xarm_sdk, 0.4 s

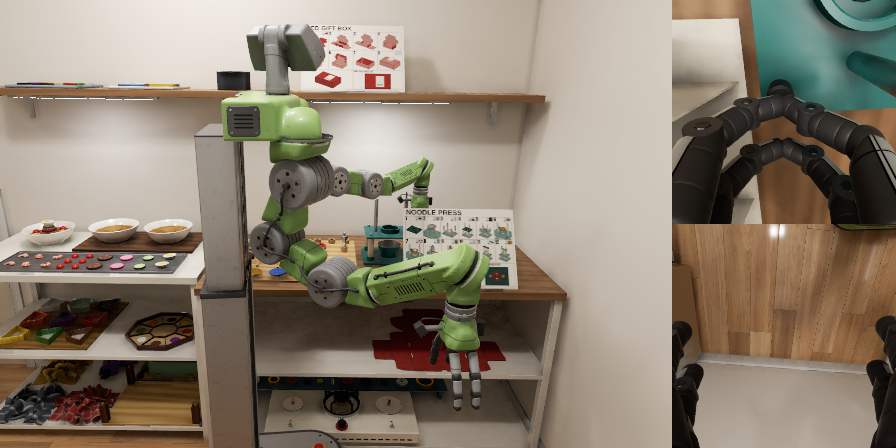R 376 -426 926, 0 0 -100, 0 100 0, 126, tips 18 -74 147, 18 74 147, -18 74 147, -18 -74 147. L 580 544 932, 0 3 -100, 16 99 3, 0, tips 18 3 145, 18 -5 145, -18 -5 145, -18 4 146. Base. Camera 30 -1218 1522, 11 95 -30, 99 -12 1
right.set_servo_cartesian([375.9, -425.6, 925.5, 179.8, 0.1, -180.0])
right.set_gripper_position(850)
right.move_thumb(18.4, -73.8, 146.7)
right.move_index(18.4, 73.7, 146.7)
right.move_middle(-18.4, 73.7, 146.7)
right.move_ring(-18.4, -73.7, 146.7)
left.set_servo_cartesian([579.9, 543.8, 932.1, 178.5, -0.3, 170.7])
left.set_gripper_position(0)
left.move_thumb(18.4, 3.0, 144.9)
left.move_index(18.4, -5.5, 144.9)
left.move_middle(-18.4, -5.0, 144.9)
left.move_ring(-18.4, 3.6, 145.9)
base.move(0.0, 0.0, 0.0)

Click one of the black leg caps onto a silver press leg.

right.set_servo_cartesian([379.6, -422.0, 926.0, 180.0, -0.2, -180.0])
left.set_servo_cartesian([579.3, 542.0, 938.3, 179.8, -0.2, 170.7])
left.move_thumb(18.3, -32.3, 117.2)
left.move_index(18.4, 42.5, 102.1)
left.move_middle(-18.4, 39.3, 103.8)
left.move_ring(-18.4, -43.6, 100.8)
base.move(0.1, 0.0, 0.0)
